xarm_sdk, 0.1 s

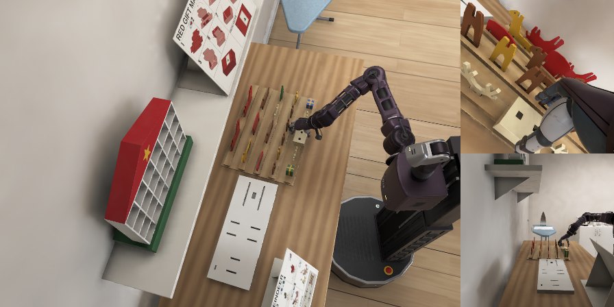R 417 -358 72, 0 0 -100, 95 -31 0, 71, tips 13 -3 105, 17 79 107, 3 82 105, -11 83 102, -24 83 89. Base. Camera 618 535 1794, 7 -42 -90, -100 1 -8
arm.set_servo_cartesian([417.4, -358.3, 72.2, -179.8, 0.2, 71.9])
arm.set_gripper_position(751)
arm.move_thumb(12.7, -3.5, 104.5)
arm.move_index(17.1, 78.7, 107.1)
arm.move_middle(3.2, 81.9, 105.0)
arm.move_ring(-10.5, 82.9, 102.5)
arm.move_little(-23.6, 82.6, 88.6)
base.move(0.0, 0.0, 0.0)

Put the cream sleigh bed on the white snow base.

arm.set_servo_cartesian([416.5, -358.3, 67.8, -179.8, 0.2, 71.9])
arm.set_gripper_position(756)
arm.move_thumb(12.8, -3.4, 104.1)
arm.move_index(18.0, 82.9, 104.9)
arm.move_middle(3.3, 82.1, 105.0)
arm.move_ring(-10.5, 82.7, 102.5)
arm.move_little(-23.5, 82.6, 89.1)
